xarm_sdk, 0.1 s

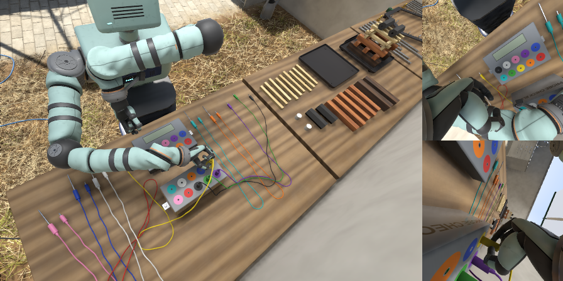R 617 97 929, 69 52 -50, -61 79 -2, 1, tips 13 29 89, 15 49 92, 5 38 53. L 462 -97 1038, 89 23 -40, 30 36 88, 10, tips 14 -23 91, 15 -56 92, 5 -36 62. Base. Camera 794 -104 1584, -35 32 -88, 46 88 14
right.set_servo_cartesian([616.6, 96.8, 929.2, -177.3, 59.8, -139.8])
right.set_gripper_position(16)
right.move_thumb(12.6, 29.3, 88.9)
right.move_index(15.2, 48.9, 91.8)
right.move_middle(5.3, 37.8, 53.0)
left.set_servo_cartesian([461.9, -96.6, 1038.4, 114.3, 14.6, 111.1])
left.set_gripper_position(103)
left.move_thumb(14.1, -23.5, 90.7)
left.move_index(14.7, -55.7, 91.5)
left.move_middle(5.5, -36.1, 62.1)
base.move(0.0, 0.0, 0.0)

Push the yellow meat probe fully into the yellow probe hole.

right.set_servo_cartesian([616.9, 96.0, 918.9, -176.9, 59.3, -139.5])
right.set_gripper_position(0)
right.move_thumb(18.3, 51.2, 74.6)
right.move_index(20.4, 27.1, 74.2)
right.move_middle(5.3, 37.3, 53.7)
left.set_servo_cartesian([463.3, -96.5, 1038.2, 114.4, 14.6, 111.2])
left.set_gripper_position(107)
left.move_thumb(14.2, -23.5, 90.8)
left.move_index(14.8, -55.1, 91.6)
left.move_middle(5.5, -36.1, 62.2)
base.move(0.0, -0.1, 0.0)
